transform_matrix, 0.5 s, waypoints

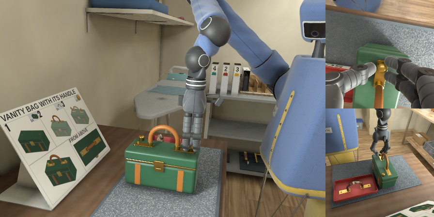R 487 253 163, -1 1 -100, 2 100 1, 14, tips 0 -18 176, 15 18 177, -15 19 178. Camera 497 1051 496, 10 -96 -27, -99 -12 5
matrix: -1.000 0.022 -0.005 0.487 0.022 1.000 0.006 0.253 0.006 0.006 -1.000 0.163; gripper: 0.014; thumb: 0.000 -0.018 0.176; index: 0.015 0.018 0.177; middle: -0.015 0.019 0.178

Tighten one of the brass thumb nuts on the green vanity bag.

matrix: -0.734 -0.680 -0.004 0.490 -0.680 0.734 0.010 0.254 -0.003 0.010 -1.000 0.163; gripper: 0.009; thumb: 0.000 -0.015 0.177; index: 0.015 0.016 0.178; middle: -0.015 0.017 0.178
